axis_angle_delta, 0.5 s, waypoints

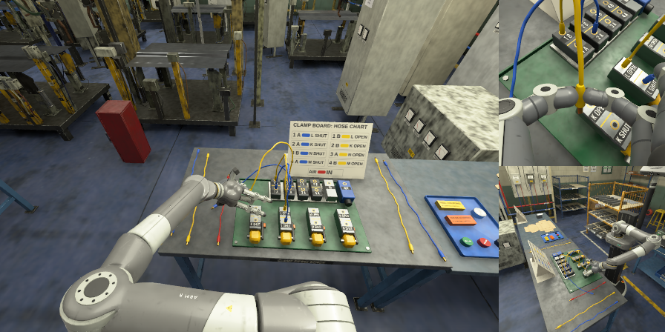R 587 5 156, 27 -75 -61, -91 -40 8, 4, tips 0 -17 157, 30 98 175, 0 11 159, -30 108 170. Base. Head -13 45. Camera 19 139 904, 69 -16 -71, -22 -97 0

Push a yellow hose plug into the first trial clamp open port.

position: -1.4 -4.2 -5.0; rotation: -0.83 -0.38 0.41 10.0; gripper: 0.0; thumb: 0.0 1.8 -1.1; index: 0.0 0.0 0.0; middle: 0.0 -2.9 -2.0; ring: 0.0 0.0 0.0
base: 0.0 0.0 0.0
